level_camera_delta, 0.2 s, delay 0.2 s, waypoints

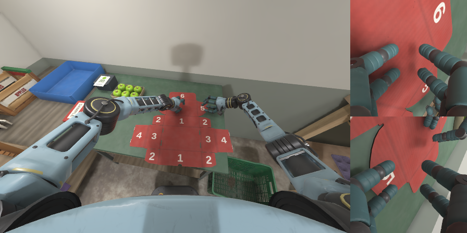R 200 579 498, -74 57 37, -51 -82 25, 32, tips 19 -24 131, 19 24 131, -19 24 131, -19 -24 131. L 33 611 529, 44 72 55, 46 -70 55, 24, tips 19 20 131, 19 -20 131, -19 -20 131, -19 21 131. Base. Head 0 55. Camera 639, 0 82 58, 100 0 0

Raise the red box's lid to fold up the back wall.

R521532509485499472501t500500500i500501500m500501500r500501500 L502511498499500500533t500501500i500466501m500464501r500499499 B500500500
